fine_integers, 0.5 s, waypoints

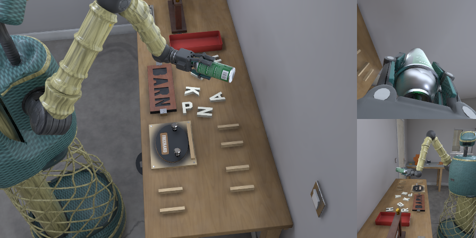R 734 -316 318, 51 -86 -1, 1 -1 100, 64. Camera 5 -1323 1470, 31 56 -77, 85 -53 -4
73425,-31639,31815,15386,4237,4164,6428

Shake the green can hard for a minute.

61762,-12334,32148,15319,4268,4190,5446
